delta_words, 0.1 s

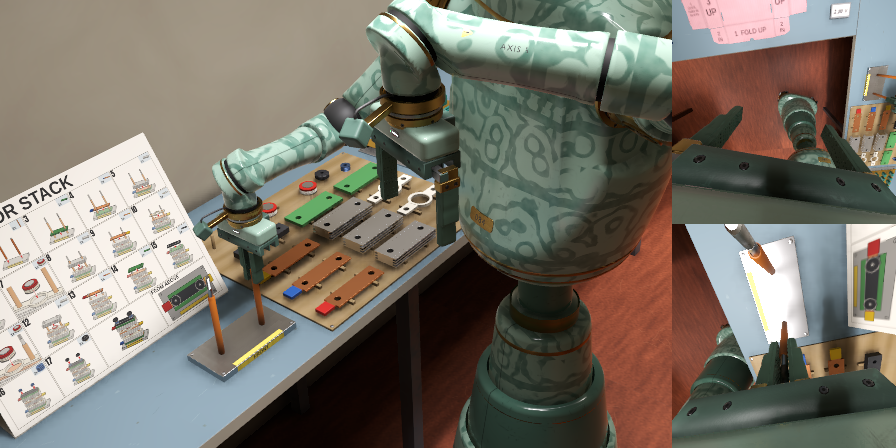R -225 941 1313, 0 100 -1, -75 0 66, 12. L 51 541 860, 0 100 0, -48 0 88, 110. Base. Camera 1068, -4 54 84, 100 8 0

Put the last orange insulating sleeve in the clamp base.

R down 1 near 1 tipaway 0 close 3 L right 0 B500500500
